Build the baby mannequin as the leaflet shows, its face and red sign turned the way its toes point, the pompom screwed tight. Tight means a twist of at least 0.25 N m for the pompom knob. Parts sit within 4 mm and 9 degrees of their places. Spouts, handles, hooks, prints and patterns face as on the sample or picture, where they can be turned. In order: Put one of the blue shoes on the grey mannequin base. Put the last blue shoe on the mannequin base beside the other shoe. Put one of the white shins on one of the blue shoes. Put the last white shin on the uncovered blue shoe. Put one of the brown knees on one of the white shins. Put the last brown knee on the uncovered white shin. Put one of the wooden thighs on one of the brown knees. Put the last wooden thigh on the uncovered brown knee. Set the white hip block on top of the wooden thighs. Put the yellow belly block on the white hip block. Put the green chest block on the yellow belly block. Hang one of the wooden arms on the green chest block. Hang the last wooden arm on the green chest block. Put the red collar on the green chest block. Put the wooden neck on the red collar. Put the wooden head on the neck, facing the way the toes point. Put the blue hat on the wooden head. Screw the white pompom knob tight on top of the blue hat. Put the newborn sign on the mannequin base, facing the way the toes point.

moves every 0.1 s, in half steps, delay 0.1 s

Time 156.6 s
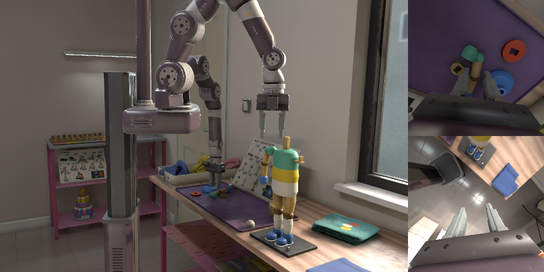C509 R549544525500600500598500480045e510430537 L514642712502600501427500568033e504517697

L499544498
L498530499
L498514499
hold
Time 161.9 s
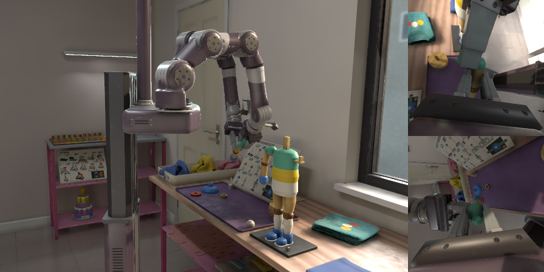C509 R542570643483564575530576442034e532468585 L536575646508576436404489476024e514465672

hold
hold
hold
L499492502
L497484511
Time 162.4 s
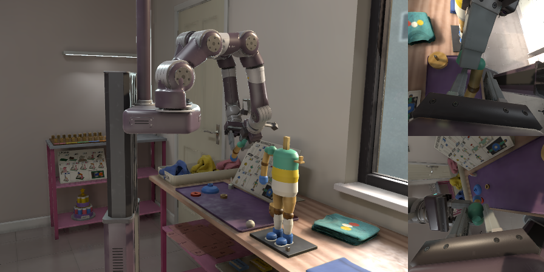C509 R542570643483564575530576442034e532468585 L536575646508576436404489476039e514465672

L495470522
L495456535
R506496492 L494450539
R521494486499498498500 L494456533
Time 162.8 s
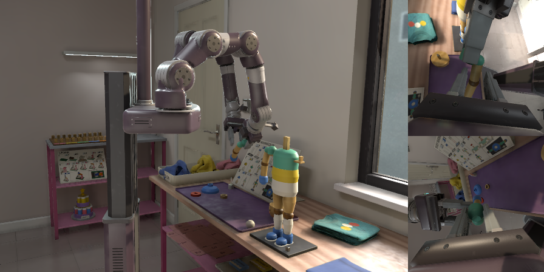C509 R543570643483564575530576442034e532468585 L536568652508576436404490476039e510459674

R546488469495492489500 L495468522
R576482449488484476500 L498478515
R594476432482472463500 L498486509
R599472422476462455500
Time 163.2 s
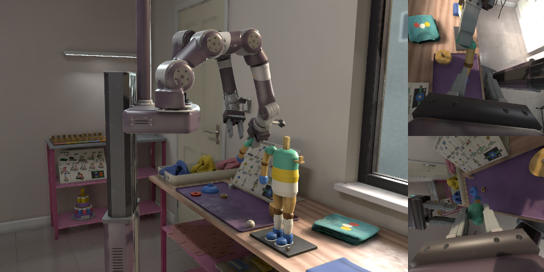C509 R554567636484569570543569441034e536464578 L535562657508576436404489476039e508456675

R597468414470452450500
R591466412466446449500
R582466410463444452500
R576466405461440454500
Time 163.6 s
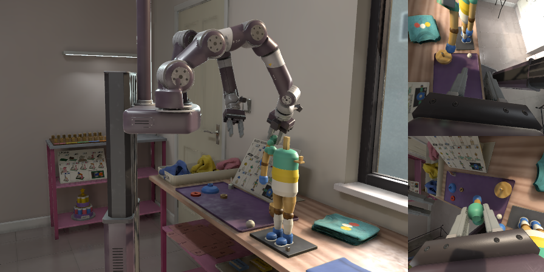C509 R574561619490586550580536453034e537458572 L535562657508576436404489476039e508456676

R569466399458436459500
R563468392455432464500
R552472385455430471500
R538480376455432477500
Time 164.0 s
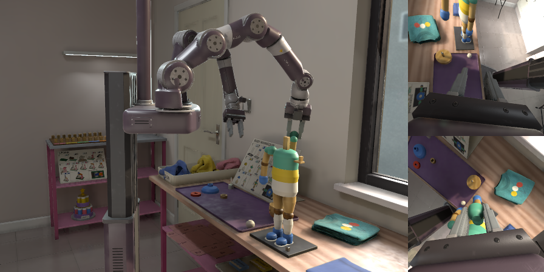C509 R589554598500598520600502491034e537455568 L535562657508576436404489476039e508456676

R519492369456434483500
R493508365456438489500
R470526378459444492500
R450540406468458496500
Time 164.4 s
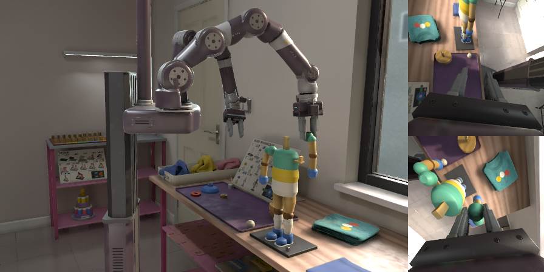C509 R592554572508599492593495536034e535451563 L535562657508576436404489476039e508456676

R446542438477472500500
R455532464488486501500 L498498499
R473518482
R488506493
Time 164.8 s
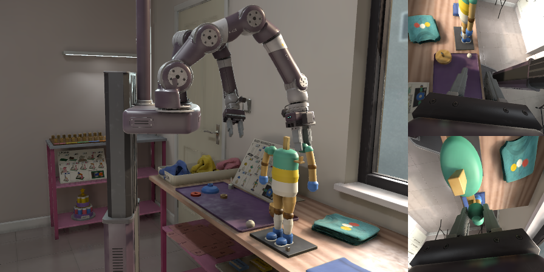C509 R583562561512597481585500552034e534451562 L535562657508576436404489476039e508456676

hold
hold
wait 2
R498500499500502500500
R498504499
